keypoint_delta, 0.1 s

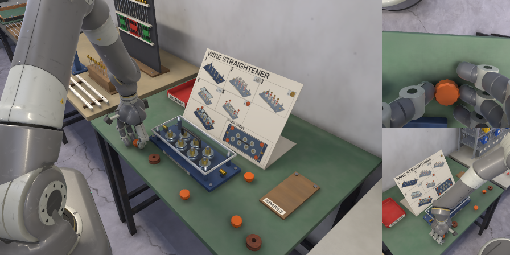R -227 698 863, 0 100 0, -63 0 78, 28, tips 0 -26 177, 30 21 178, 0 25 179, -30 21 178. Base. Camera 725, -2 60 80, 100 4 0

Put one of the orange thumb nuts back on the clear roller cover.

R500501500490499512509499488t500509496i500500499m500494498r500500499 B500500500
